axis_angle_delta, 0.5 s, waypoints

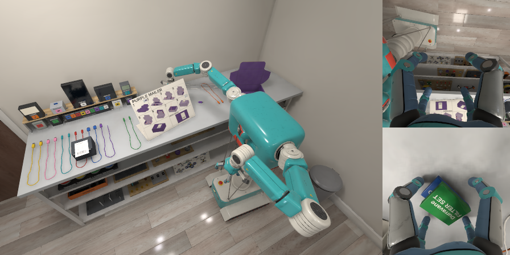R 399 -704 19, 0 -1 -100, -100 -8 0, 107, tips 0 -60 124, 60 0 124, 0 60 123, -60 0 123. L 349 197 168, 3 -25 -97, 57 80 -18, 94, tips 0 54 123, 53 0 123, 0 -54 123, -54 0 123. Base. Camera 670 570 973, -23 -65 -73, -94 33 0

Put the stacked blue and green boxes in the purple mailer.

right position: 0.1 0.0 -0.4; rotation: 0.03 -0.10 0.99 0.5; gripper: 10.6; thumb: 0.0 0.3 0.0; index: -0.2 0.0 0.0; middle: 0.0 -0.2 0.0; ring: 0.2 0.0 0.0
left position: 0.0 0.0 0.0; rotation: 0.82 -0.38 -0.43 0.2; gripper: 9.5; thumb: 0.0 0.1 0.0; index: 0.0 0.0 0.0; middle: 0.0 0.0 0.0; ring: -0.1 0.0 0.0
base: 0.0 0.0 -0.1
